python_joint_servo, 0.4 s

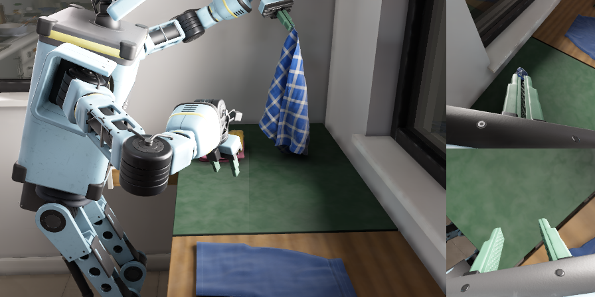R joints 83 60 -75 133 72 -70 14, 388 -173 970, 22 36 -91, 85 -53 0, 50. L joints 115 47 -63 64 112 -80 -47, 629 299 1292, 42 -66 -62, -89 -43 -15, 2. Torso joints 475. Base. Camera 328 -1394 1533, 4 92 -38, 100 -4 0
right.servo_j([1.452, 1.053, -1.303, 2.324, 1.256, -1.216, 0.244])
right.gripper.move(0.050)
left.servo_j([2.014, 0.821, -1.104, 1.113, 1.958, -1.402, -0.814])
left.gripper.move(0.002)
torso.move(0.475)
base.move(0.000, 0.000, 0.000)

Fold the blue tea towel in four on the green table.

left.servo_j([2.010, 0.778, -1.083, 1.265, 1.923, -1.323, -0.627])
left.gripper.move(0.005)
